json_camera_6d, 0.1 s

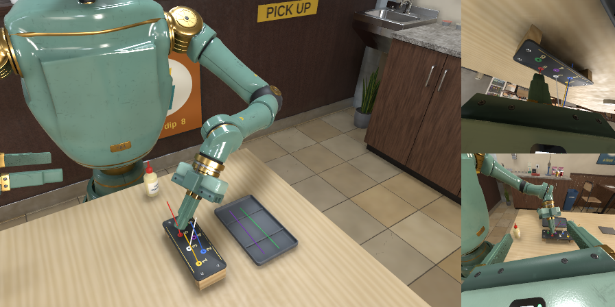R -321 22 600, 81 -7 58, 58 23 -79, 110. L -106 150 732, -42 91 -2, 83 37 -42, 0. Camera 607, 1 -82 -57
{"right": {"position": [-0.321, 0.022, 0.600], "rotation": [0.073, -0.971, -0.226, 0.575, 0.226, -0.786], "gripper": 0.110}, "left": {"position": [-0.106, 0.150, 0.732], "rotation": [0.372, 0.193, 0.908, 0.828, 0.374, -0.419], "gripper": 0.000}}

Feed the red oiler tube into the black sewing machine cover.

{"right": {"position": [-0.321, 0.022, 0.600], "rotation": [0.073, -0.971, -0.226, 0.575, 0.226, -0.786], "gripper": 0.110}, "left": {"position": [-0.107, 0.155, 0.736], "rotation": [0.368, 0.180, 0.912, 0.827, 0.385, -0.410], "gripper": 0.000}}
